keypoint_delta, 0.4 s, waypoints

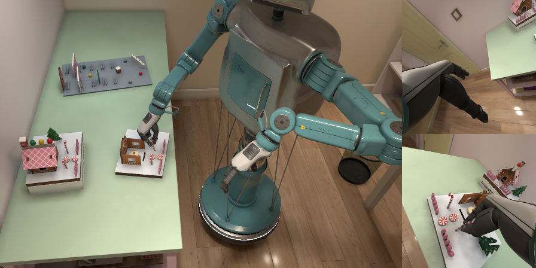R -141 1095 958, 16 98 -8, -85 10 -52, 0, tips 15 37 125, 16 53 126, 7 45 63. L 161 849 619, 0 100 0, 81 0 59, 96, tips 15 12 123, 21 -106 124, 4 -106 125. Base. Camera 1162, 4 73 68, 100 -6 0

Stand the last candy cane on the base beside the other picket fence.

R512500499480503502479500502t502512496i502487495m500500500 L500500500 B500500500
